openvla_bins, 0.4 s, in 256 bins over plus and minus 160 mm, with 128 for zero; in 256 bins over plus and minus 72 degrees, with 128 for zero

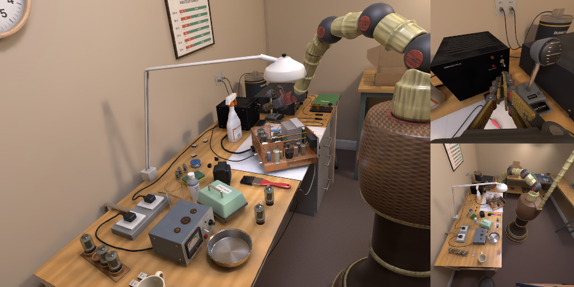R 311 -220 1820, -48 14 86, 78 -38 50, 4. Base. Camera 764, -14 -89 -44

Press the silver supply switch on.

117 129 147 128 128 128 13 128 128 128
